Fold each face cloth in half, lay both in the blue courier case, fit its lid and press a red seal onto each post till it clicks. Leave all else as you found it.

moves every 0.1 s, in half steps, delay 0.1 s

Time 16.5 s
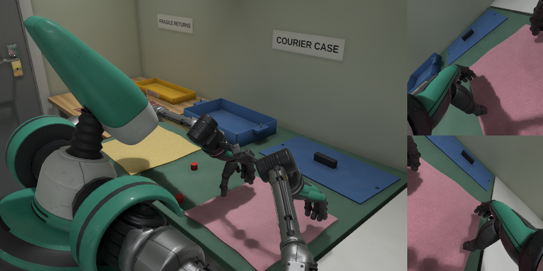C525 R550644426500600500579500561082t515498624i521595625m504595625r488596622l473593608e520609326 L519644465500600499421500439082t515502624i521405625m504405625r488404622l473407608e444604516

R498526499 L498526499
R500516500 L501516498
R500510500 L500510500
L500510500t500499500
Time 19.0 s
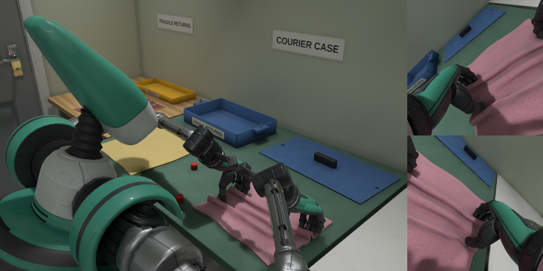C525 R548648424501600500579499561057t515511624i521582625m504583626r488580622l472582609e518607324 L517648463501600500421501439059t515492624i521417625m504417626r488419622l472418609e444605516

R495504496t503538491i499481497m500489498 L495504496t501476497i500512499m500507498
R497504497t504538489i499480496m500487498r500497500l500497500 L495504496t503463492i499519498m500511498l500503500
R497504497t502521493i500485497m500488498r500492500l500492500 L497504497t503461488i499522496m500513498r500503500l500504500
R497502497t500503500i500492499m500492499r500490500l500490500 L495502496t502474491i500518496m500513498r500507500l500507500
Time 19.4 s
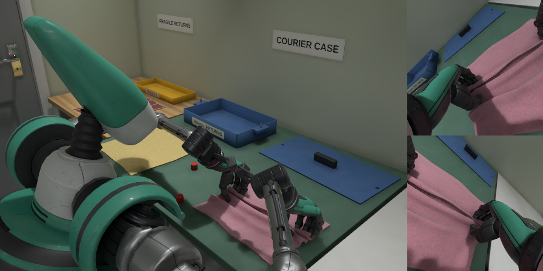C525 R547649423501600500579499561011t517543618i520568624m504571624r488575622l472576609e517607323 L516648463501600500421500439014t517458618i520432624m504426624r488423622l472421609e444606516

R495500496t500498501i500493499m500495500l500492500 Lt501491497m500510499r500509500l500508500
R495500496t500494503i500496500m500499501r500498500l500498500 L495502496t499504503i500505499m500504500r500505500l500505500
R495502496t499487504i500501501m500502501r500502500l500502500 L495502496t498516506i500498501m500499501r500501500l500501500
R495502496t499483504i500505501m500503501r500505500l500505500 Lt497524507i500493502m500496502r500497500l500497500
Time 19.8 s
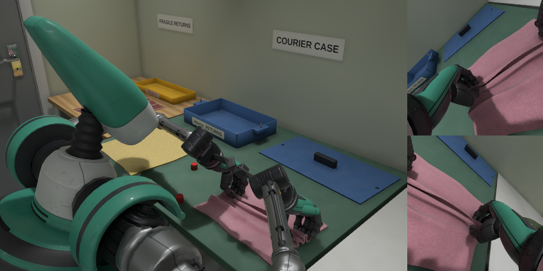C525 R547648423501600500579499561016t516537622i521567624m504569624r488569622l472570609e517606322 L516648462501600500421500439006t517456618i521435623m504432624r488430622l472428609e444606516

R496502494i500504501m500501501r500502500l500502500 L496502494t497523507i500494502m500498502r500499500l500499500
Rt499488502m500500501 L497502497t498518504i500495502m500499502
R497504497t499495501i500500501r500498500l500498500 L497504497t499508502i500499501m500501501r500502500l500503500
R497504497t500501500r500495500l500495500 L495506496t500499500i500501500m500501500r500506500l500506500
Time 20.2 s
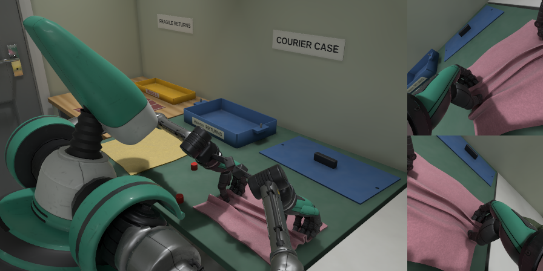C525 R546648422501600500579499561029t515526624i521569625m504571625r488570622l472572609e516606322 L515648462501600499421500439028t515473624i521430626m504430626r488429622l472428609e444606516

R495504496t500508498i500497499m500498499 Lt500492499i500504499m500502499r500506500l500506500
R495504496t501517496i500492498m500495499r500496500 L496506494t501487497i500507498m500504498
R495504496t502525492i500486496m500492498 L495506496t502481494i500511497m500507498
R497504497t503529487i500483495m500490497 L495504496t503476491i500514496m501508498r500501500l500501500
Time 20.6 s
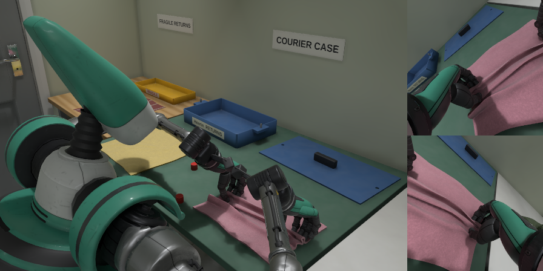C525 R545648422501600500579499561011t516540621i521564624m504569625r488566622l472568609e516606321 L514648461501600499421500439013t516462621i521436624m504432624r488435622l472433609e444606516

R497502497t503523489i499485495m500490497r500498500l501498500 Lt502479491i499513496m501508498r500502500l500501500
R495502496t502518491r500497500l501497500 L495502496i499512496m500508498l500502500
Rt502516493i499487496r500497500l500497500 L495502496t501488495i499512497r500503500l500503500
R497502497t502513495i500488497m500495499r500497500l500497500 Lt501491496i500511497m500505499
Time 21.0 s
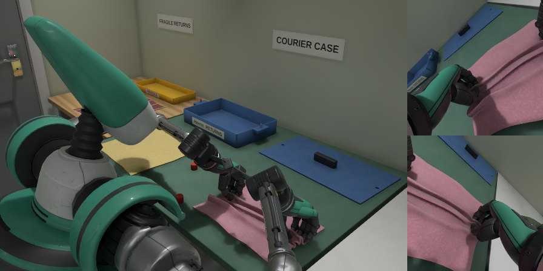C525 R545648422501600500579499561004t516545620i520564624m504564624r488563622l473565609e515605321 L514648461501600500421500439002t517454619i520437624m504437624r488437622l472435609e444606516

Rt501509496i500489497l500497500 Lt500494498i500509498m500504500r500503500l500503500
Rt501506498i500490498m500496500r500498500 Lt500498500i500507499m500503500
R499502497t500502500i500492499m500497500r500498500l500498500 Lt499501501i500505499m500502500r500502500l500502500
Rt500499501i500495499m500498500 Lt499503502i500504499m500501500r500502500l500502500
Rt500499501i500495499r500498500l500498500 Lt499502501m500502500
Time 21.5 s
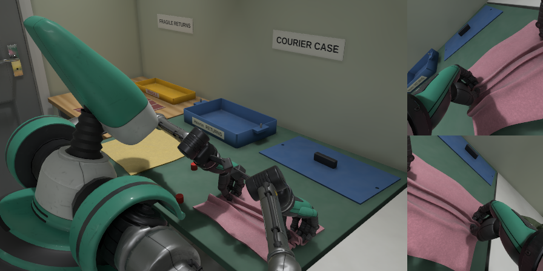C525 R545648421501600500579499561007t516542622i521563625m504564625r488560622l472562609e515605321 L514648461501600500421500439004t516457621i521438625m504437624r488441622l472439609e444606516

Rt500501500m500497500 Li500504499
Lt500499500i500504499r500501500
Ri500494499
Rm500497499r500499499 Li500504499
Lr500501500
R496496499t500503499r500498500l500499500 L499496497l501501500
R496484499 L499482497e501484496
R496464501m500497499 L501464496i500504499m500503499
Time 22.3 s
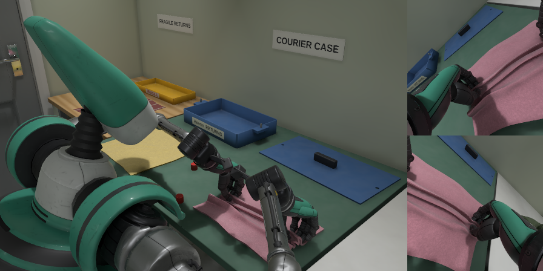C525 R545648421501600500579499561007t516541622i521562626m504563625r488559622l472560609e515605321 L514648461501600499421500439004t516458622i521439625m504437625r488442622l472440609e444606516

R497444501i500495498 L501444498t500498499i500504499r500501500
R497428501 L501430498
R499412502 L501412498e498444493
R499402502 L501400498e493422489
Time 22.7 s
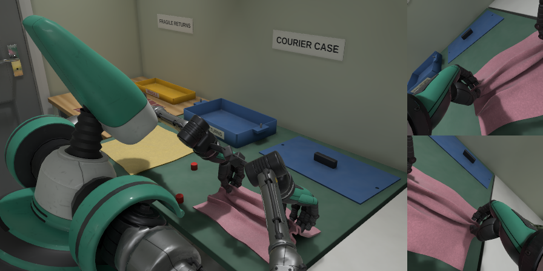C525 R544638421501600500579500561006t516540622i521561625m504562625r488557622l472559609e516605322 L514638460500600499421500439004t516458622i521440625m504439624r488443622l473441609e444601515

R500396500 L500394500e488414485
R498396499 L498392499e487418481
R498396499499500502500e541498552 L498394499e482420479
R497402501e538490555 L498400499e481428476
